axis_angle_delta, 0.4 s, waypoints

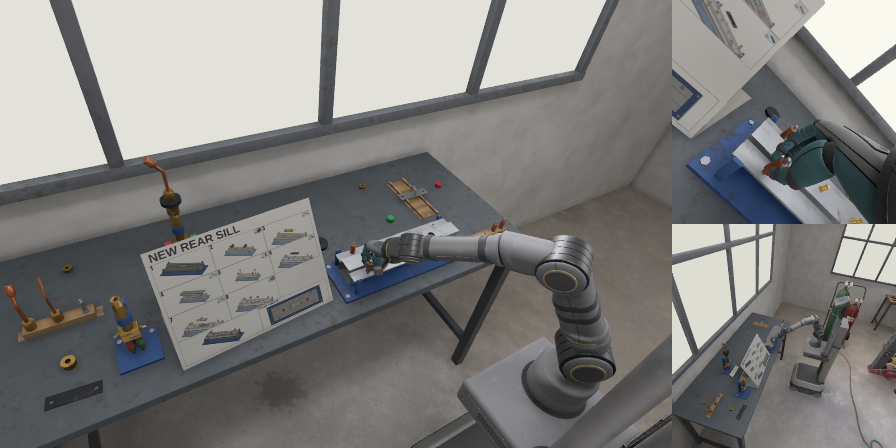R 529 243 97, 9 3 -100, 100 -1 9, 5, tips 11 31 104, 20 48 105, 4 49 105. Base. Camera -87 748 960, 63 -39 -67, -48 -88 7

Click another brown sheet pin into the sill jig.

position: 0.0 0.0 -1.1; rotation: -0.39 0.90 -0.18 0.1; gripper: 0.0; thumb: 0.3 2.0 -0.8; index: -0.2 -1.0 -0.3; middle: 0.0 -0.9 -0.4
base: 0.0 0.0 0.0
